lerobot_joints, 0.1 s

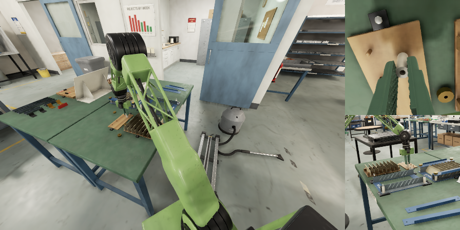R joints -11 42 92 0 46 56, 906 160 31, 0 0 -100, -71 -70 0, 14. Torso joints 542. Base. Camera 18 156 628, 72 -35 -60, -44 -90 0
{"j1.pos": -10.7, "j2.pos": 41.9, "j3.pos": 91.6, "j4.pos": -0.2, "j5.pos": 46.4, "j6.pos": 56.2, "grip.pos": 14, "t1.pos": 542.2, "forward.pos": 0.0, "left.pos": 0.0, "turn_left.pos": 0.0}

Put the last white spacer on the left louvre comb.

{"j1.pos": -10.7, "j2.pos": 41.6, "j3.pos": 91.5, "j4.pos": -0.2, "j5.pos": 46.8, "j6.pos": 56.2, "grip.pos": 0, "t1.pos": 542.4, "forward.pos": 0.2, "left.pos": -0.1, "turn_left.pos": 0.0}
